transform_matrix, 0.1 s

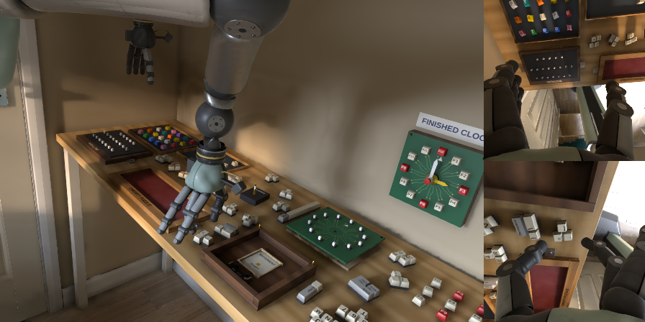R 439 -233 876, -3 -2 -100, -92 -38 3, 52, tips 0 -36 145, 23 103 129, 0 34 147, -23 103 129. L 476 321 1082, 0 0 -100, 0 -100 0, 126, tips 0 76 145, 23 -74 147, 0 -74 147, -23 -74 147. Base. Camera 108 -833 1317, 52 76 -39, 85 -52 12
right matrix: 0.379 -0.925 -0.028 0.439 -0.925 -0.378 -0.021 -0.233 0.008 0.034 -0.999 0.876; gripper: 0.052; thumb: 0.000 -0.036 0.145; index: 0.023 0.103 0.129; middle: 0.000 0.034 0.147; ring: -0.023 0.103 0.129
left matrix: 1.000 0.000 -0.002 0.476 0.000 -1.000 0.000 0.321 -0.002 0.000 -1.000 1.082; gripper: 0.126; thumb: 0.000 0.076 0.145; index: 0.023 -0.074 0.147; middle: 0.000 -0.074 0.147; ring: -0.023 -0.074 0.147
base: 0.000 0.000 0.000

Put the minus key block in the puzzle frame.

right matrix: 0.379 -0.925 -0.029 0.439 -0.925 -0.378 -0.021 -0.231 0.008 0.034 -0.999 0.868; thumb: 0.000 -0.035 0.145
left matrix: 1.000 0.000 -0.003 0.476 0.000 -1.000 0.000 0.320 -0.003 0.000 -1.000 1.082
base: 0.000 0.000 0.001
